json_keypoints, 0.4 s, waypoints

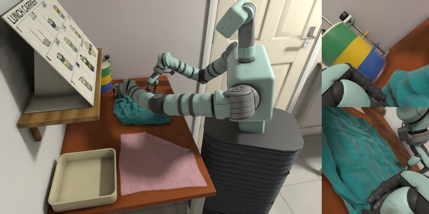R 528 -184 20, 0 0 -100, 65 76 0, 9, tips 13 28 104, 18 51 105, 3 49 105. L 714 -90 18, 27 -20 -94, -76 55 -34, 1, tips 13 -30 105, 17 -44 106, 3 -44 106. Base. Camera 216 927 753, 18 -78 -59, -97 -23 1
{"right": {"points": [528.1, -183.5, 140.2, 518.5, -194.6, 20.2, 537.3, -172.9, 20.1], "thumb": [12.8, 28.4, 104.4], "index": [17.7, 50.6, 105.3], "middle": [3.2, 48.8, 105.4]}, "left": {"points": [680.7, -66.6, 131.4, 705.5, -84.6, 14.9, 721.7, -96.3, 22.1], "thumb": [13.1, -29.8, 104.7], "index": [17.5, -43.7, 105.9], "middle": [3.2, -43.5, 105.7]}, "base": [0.0, 0.0, 0.000]}

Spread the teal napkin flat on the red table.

{"right": {"points": [527.8, -183.5, 140.4, 521.0, -191.4, 20.5, 534.1, -176.2, 20.4], "thumb": [12.7, 34.2, 104.5], "index": [17.7, 42.2, 105.5], "middle": [3.2, 40.5, 105.5]}, "left": {"points": [679.9, -66.4, 123.2, 705.2, -84.8, 6.9, 720.4, -95.8, 13.7], "thumb": [12.9, -38.2, 104.4], "index": [17.5, -37.8, 103.7], "middle": [3.2, -38.0, 104.6]}}
